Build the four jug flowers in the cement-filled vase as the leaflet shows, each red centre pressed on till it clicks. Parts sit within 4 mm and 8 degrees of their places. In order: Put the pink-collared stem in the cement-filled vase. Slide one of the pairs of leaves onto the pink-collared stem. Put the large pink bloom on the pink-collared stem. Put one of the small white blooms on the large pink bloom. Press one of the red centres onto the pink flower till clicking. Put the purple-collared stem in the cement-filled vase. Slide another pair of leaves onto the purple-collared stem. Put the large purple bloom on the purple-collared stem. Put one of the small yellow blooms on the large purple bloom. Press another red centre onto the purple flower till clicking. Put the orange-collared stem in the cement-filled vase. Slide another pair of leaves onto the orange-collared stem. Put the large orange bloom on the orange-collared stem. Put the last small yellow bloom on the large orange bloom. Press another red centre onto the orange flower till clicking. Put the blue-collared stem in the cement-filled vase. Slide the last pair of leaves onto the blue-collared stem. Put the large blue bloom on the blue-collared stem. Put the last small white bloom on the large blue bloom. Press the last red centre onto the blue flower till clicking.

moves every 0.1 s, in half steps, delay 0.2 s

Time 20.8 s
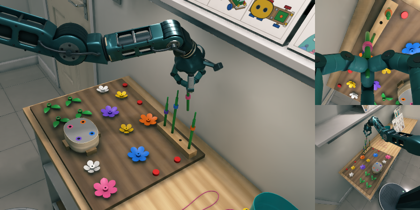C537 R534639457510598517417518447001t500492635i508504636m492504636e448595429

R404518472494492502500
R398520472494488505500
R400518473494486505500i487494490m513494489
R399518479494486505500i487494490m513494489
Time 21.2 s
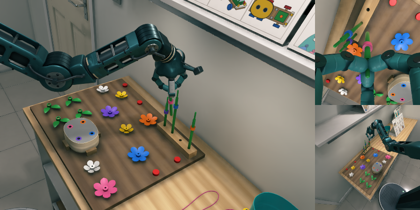C537 R517642451510598515419517444001t500492635i507504636m492504636e436615426

R398520484492484506500i487494490m513494489
R397520490492484506500i487494490m513494489
R395520497492486506500i487494489m513494488
R395520504493486508500i487494489m513494488
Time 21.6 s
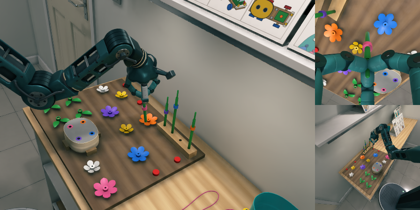C537 R495646446507599511425512435001t500492635i507504636m492504636e424628424

R397520513493484508500i487494490m513494489
R399520519494484505500i487494490m513494489
R399520526494486505500i487494490m513494489
R399520532495486506500t500506497i487494490m513494489
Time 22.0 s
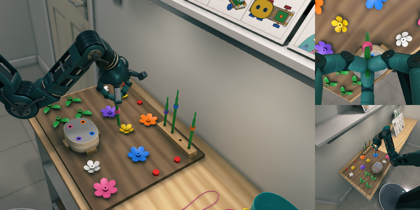C537 R473650447503600506432507427001t500492635i507504636m492504636e410638424

R401520535495486506500i487494490m514494489
R404520535495488506500i487494489m514494488
R409518536496490505500i487494489m514494488
R417516533498492504500i487494489m514494488
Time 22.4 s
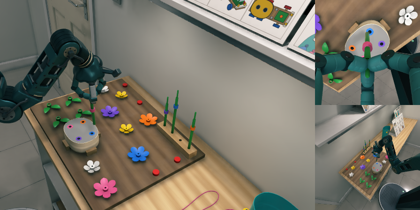C537 R454654452500600503439502421001t500492635i507504636m492504636e395644426

R435512524i487494489m514494488
R456508515i487495489m514494488
R480504507i487495489m514494488
Ri487495489m514494488
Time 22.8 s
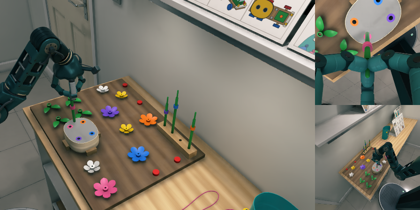C537 R433658459498600500444499417001t500492635i507504636m492504636e383647425

Ri487495489m514494488
Ri487495489m514494488
R500502500i487495489m514494488
R495510496i487495489m514494488
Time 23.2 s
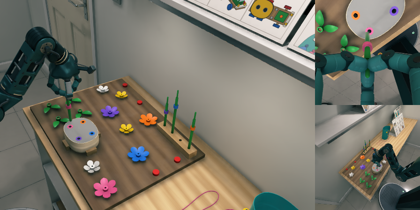C537 R431658460497600500444499417001t500492635i507504636m492504636e381647425

R494518492i487495489m514494488
R495520494i487495489m514494488
R498520497499500498500i487495489m514494488
R499514498i487495489m514494488
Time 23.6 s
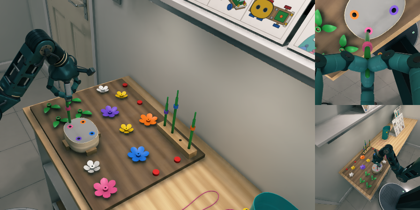C537 R430660460497600500444498417001t500492635i507504636m492504636e379648424

Ri487495489m514494488
Ri487495489m514494488
Ri487495489m514494488
Ri487495489m514494488
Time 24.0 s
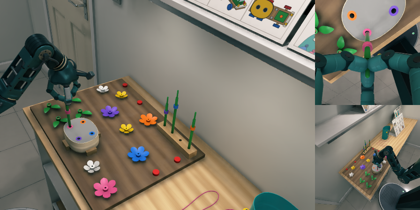C537 R430663459498600500444498417001t500492635i507504636m492504636e376648422

R500504500i487495489m514494488
R501508502t500505497i487495489m514494488
R500510500i487495489m514494488
R500512500i487495489m514494488
R500512500i487495489m514494488
R500510500i487495489m514494488
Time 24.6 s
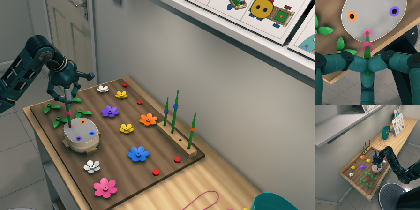C537 R430665459498600499444498417001t500492635i507504636m492504636e376648422

R500510500i487495489m514494488
R500510500i487495489m514494488
R500512500i487495489m514494488
R500512500i486495489m514494488
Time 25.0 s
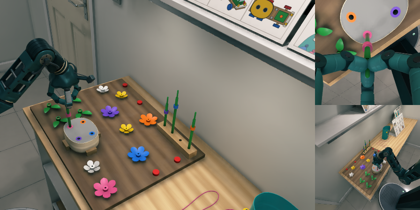C537 R430667459498600500444498417001t500492635i507504636m492504636e374648421

R500510500i486495489m514494488
R500510500i486495489m514494488
R500510500i486495489m514494488
R500512500i486495489m514494488
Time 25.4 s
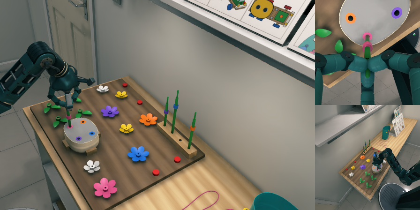C537 R430669459498600500444498417001t500492635i507504636m492504636e372648420

R500512500i486495489m514494488
R500510500i486495489m514494488
R500510500i486495489m514494488
R500510500i486495489m514494488
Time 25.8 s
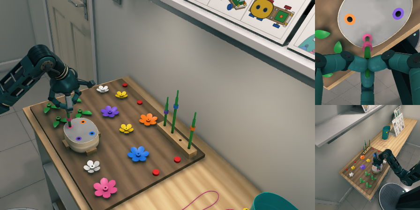C537 R430672459498600499444498417001t500492635i507504636m492504636e371648420

R500500500i486495489m514494488
Ri486495489m514494488
Ri486495489m514494488
Ri486495489m514494488
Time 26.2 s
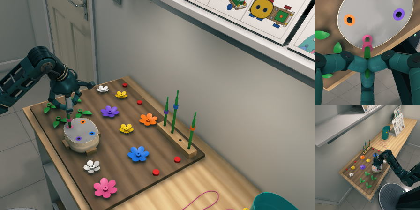C537 R430673459498600500444499417001t500492635i507504636m492504636e371648419

Ri486495489m514494488
Ri486495489m514494488
Ri488496490m513495489
Rt500502499i494498496m506497496
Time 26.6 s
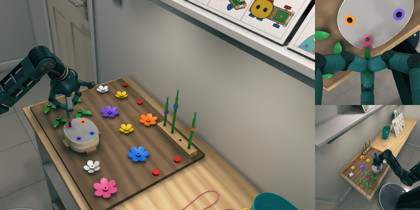C537 R430673459498600500444498417001t500492635i507504636m492504636e371648419

Rt500499500i500500501m501500500
Ri501501500m499500500
Rt500498500i502501500m498501500
Rt500498499i502501499m498501499
Rt500496500i503502500m497502500
Rt500493501i506504500m494503500
hold
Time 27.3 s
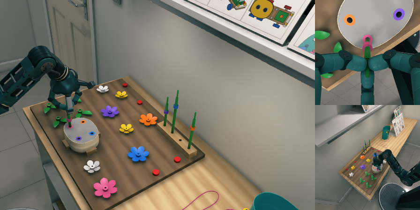C537 R430673459498600500444498417005t500489635i509505636m490506636e371648419

hold
hold
R499488498
R499470498
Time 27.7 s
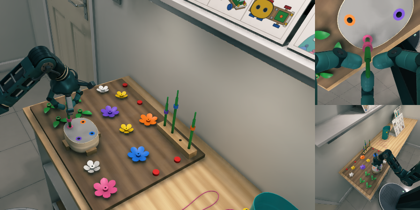C537 R430673459498600500444498417018t500483636i515509636m485509636e371648419

R500462500
R501464502
R501474502
hold
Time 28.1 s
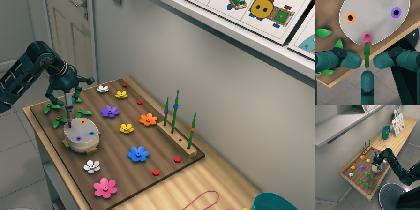C537 R430668459498600500444499417019t500482636i515509636m485509636e373648421

hold
hold
R494488509
R486480521500496500500
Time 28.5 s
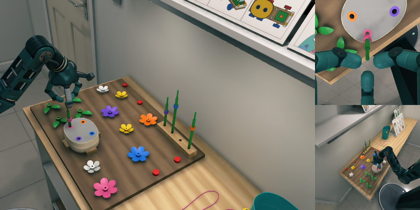C537 R430664459498600500444498417019t500482636i515509636m485509636e376648422

R470496540500480500500
R456518558501460502500
R454530562503442500500
R459532556503432500500
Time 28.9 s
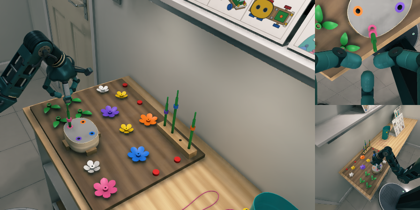C537 R427663464498600499449498414019t500482636i515509636m485509636e376648423

R461532552503426500500
R463534551503424500500
R463534551503426500500
R461534552503426500500
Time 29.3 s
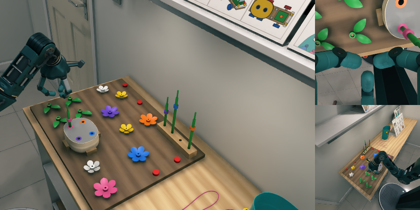C537 R417669476498600499495499400019t500482636i515509636m485509636e375648424

R461532552504426502500
R461532552504426502500
R464532552503426500500
R464534552503428500500
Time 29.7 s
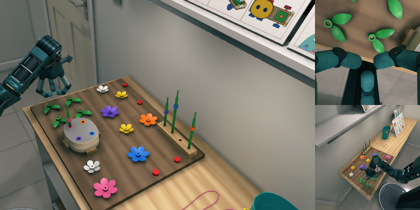C537 R409677487499600500549500413019t500482636i515509636m485509636e378647428

R461538555503438500500
R460542553503450500500
R472538536502472499500
R486532518502490499500
